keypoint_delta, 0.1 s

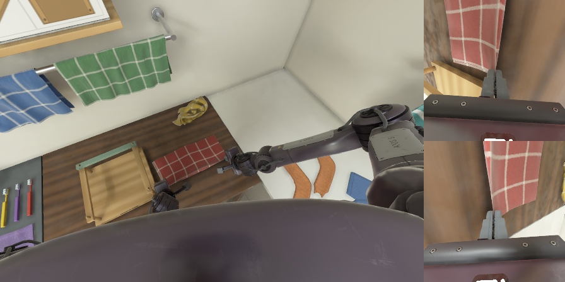R 74 749 336, -26 83 50, -38 -56 73, 2. L -199 750 196, -25 83 50, 38 56 -73, 2. Base. Head -8 60. Camera 1556, 0 87 50, 100 0 0

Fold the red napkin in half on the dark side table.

R503505495500501499497496505 L503505495500502498497497504 B500500500
